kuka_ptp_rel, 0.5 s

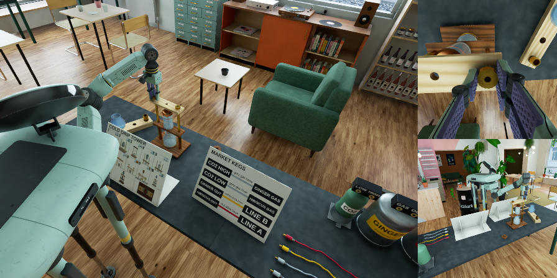R joints -31 115 70 73 69 115 153, 744 -92 348, -1 0 -100, 41 91 0, 25. Torso joints 611. Base. Camera -272 -540 1073, 71 9 -69, 18 -98 5

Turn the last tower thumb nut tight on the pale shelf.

PTP_REL {A1 -1.45, A2 4.55, A3 5.74, A4 -0.26, A5 -5.55, A6 -4.28, A7 -56.08}
GRIP(37.3)
